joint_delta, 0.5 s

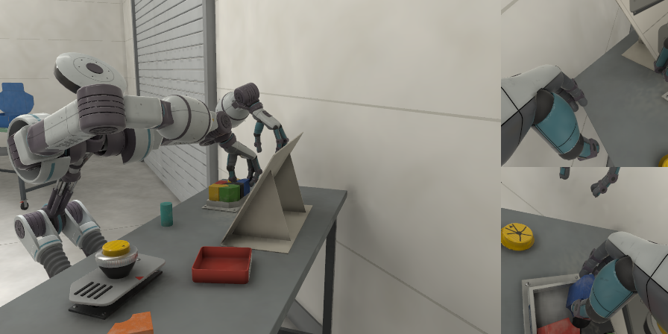R joints 147 9 -102 104 86 -46 36, 610 296 68, 1 0 -100, 41 91 0, 41, tips 22 25 153, 30 87 155, 6 85 154. L joints 15 81 49 122 78 -86 30, 580 523 153, 0 1 -100, -100 -10 0, 67, tips 21 -14 153, 30 -102 155, 6 -101 154. Torso joints 268. Base. Camera 1497 -943 474, -55 80 -22, 82 57 0

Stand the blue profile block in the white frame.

R514500501498518500493522t500489500i499513500m500514500 L501500501500501499500501t500500500i500499500m500501500 T499 B500500500
